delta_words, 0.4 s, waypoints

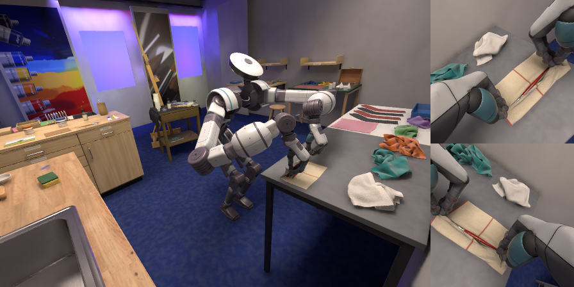R 341 547 852, -20 95 25, 72 32 -62, 0, tips 18 57 150, 30 63 154, 4 65 155. L 487 544 992, -23 94 26, -50 -34 80, 0, tips 20 -50 154, 30 -61 154, 6 -60 154. Base. Camera 1407, -3 41 91, 100 8 0

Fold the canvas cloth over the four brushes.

R right 3 down 3 near 4 tipnear 1t508527487i499479490m503488494 L right 4 down 3 near 4 tipright 1t503480493i499512495m500505498
